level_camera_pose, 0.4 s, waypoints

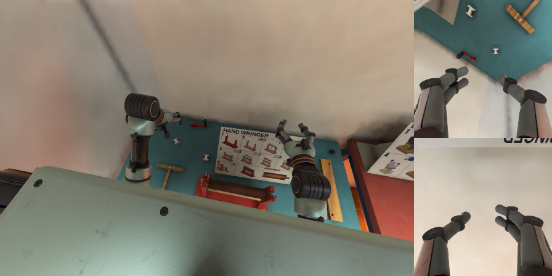R 319 465 311, 17 19 97, -99 6 16, 44, tips 0 -31 146, 12 30 147, -12 30 146. L -161 541 368, 8 93 37, -92 22 -34, 51, tips 0 34 145, 12 -34 146, -12 -34 146. Base. Camera 860, 0 87 49, 100 0 0
R580616328517519597401506516044t500500500i500500500m500500500 L460635342508593537408522466051t500500500i500500500m500500500 B500500500

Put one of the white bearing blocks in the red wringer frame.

Ri500501500 L457660352503599512402501517038t500490498i500509499m500508499
